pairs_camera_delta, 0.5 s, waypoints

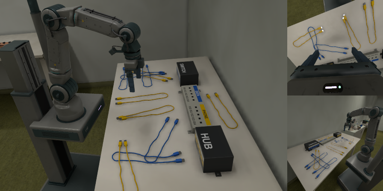R -36 -58 1094, 8 84 54, 21 -54 81, 110. Base. Camera 816, -8 -84 -54

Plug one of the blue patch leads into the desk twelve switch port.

position x=+53 y=+43 z=+53 rotation rx=-1.8 ry=-17.2 rz=-20.8 grip=-77
